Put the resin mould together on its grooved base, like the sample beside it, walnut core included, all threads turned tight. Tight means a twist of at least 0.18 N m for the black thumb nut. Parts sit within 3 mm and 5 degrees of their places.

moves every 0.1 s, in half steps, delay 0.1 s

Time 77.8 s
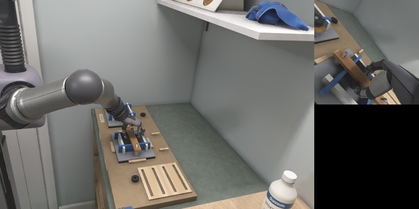C526 R487647469500600500595500531040t512513604i520565605m505566604r492534555e459563398

R498486502m501500501
R499462506m500500501
R503444528
R506438566500496498500
R509452602500492498500
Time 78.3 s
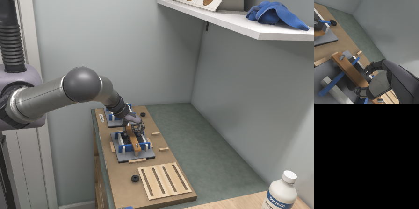C526 R488642471500600500595500531040t512513604i520565605m505566605r492534555e457560400

R514472625500490500500e518492605
R515488635500490500500e523508614
R515496639500490500500
R515498639500490500500
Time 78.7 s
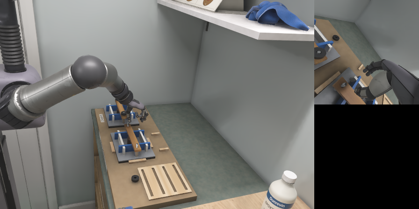C526 R490637491500600500593500536040t512513604i520565605m505566605r492534555e461559418

R513498639500490500500
R513498639502490500500
R513500639502490500500
R514510633502490498500
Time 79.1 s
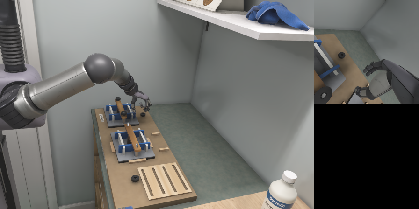C526 R493637514500600499591501541040t512513604i520565605m505566605r492534555e461565437

R514524625502490498500
R511544599502492498500
R506560564
R503562530
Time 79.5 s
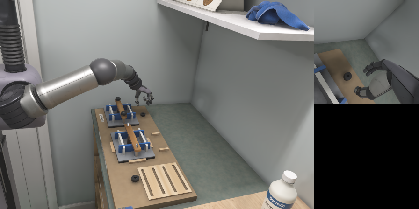C526 R496641534500600500589500546040t512513604i520565605m505566605r492534555e459575453

R501552510500498500500
R500534502
hold
hold
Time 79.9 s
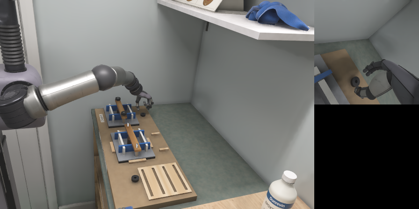C526 R496650536500600500588500547040t512513604i520565605m505566605r492534555e459580455

hold
hold
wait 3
R498512500
R498526498502500498500
